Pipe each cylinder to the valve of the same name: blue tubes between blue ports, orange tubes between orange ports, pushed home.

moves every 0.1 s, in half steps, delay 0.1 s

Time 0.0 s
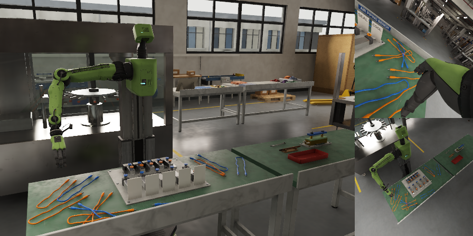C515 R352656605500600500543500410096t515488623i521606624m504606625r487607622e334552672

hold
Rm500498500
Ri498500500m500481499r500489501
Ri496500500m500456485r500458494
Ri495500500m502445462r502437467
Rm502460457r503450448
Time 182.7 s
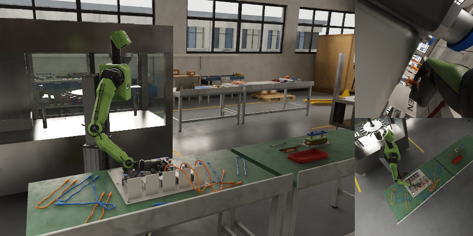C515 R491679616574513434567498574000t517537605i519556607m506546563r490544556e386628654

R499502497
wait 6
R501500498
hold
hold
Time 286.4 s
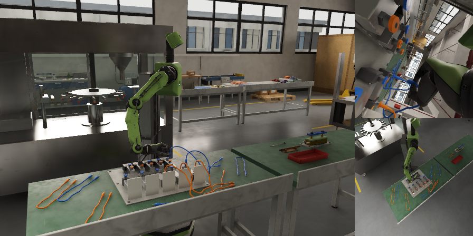C515 R498666657594519473528496596000t519536606i519556608m506545563r490544555e438595685

R514516482489512495500t501518490i505480484m500501498r500500499
R509510491495508498500t501514493i504483487
R504504495t500511495i503486489
Rm500500501
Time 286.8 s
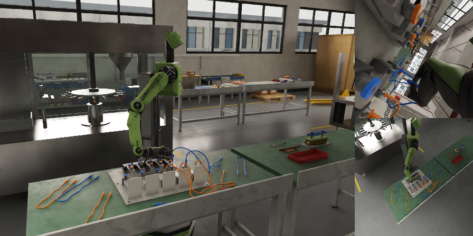C515 R500669653593513465535501594000t519536606i519556608m506546561r490544554e440601687

hold
Rr500500501
hold
R499502502499500502500
R499506502500502504500
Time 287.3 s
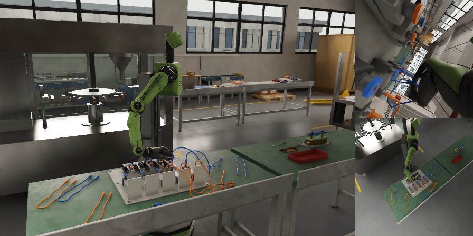C515 R500669653593514465535501594000t518536606i519556608m506546562r490544555e441601687

R502508501504502506500
R502510501504504506500
R502510501503504508500
R501510503503502508500
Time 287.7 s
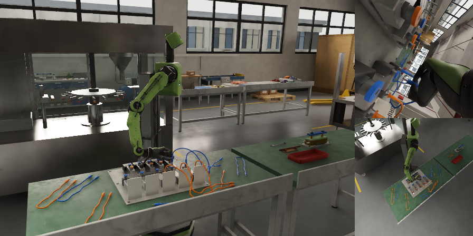C515 R500671653591518463537501593000t518536606i519556608m506546562r490544555e440601687

R500510500502504505500
R500510500502504501500
R502510501502506501500
R502512501500506500500
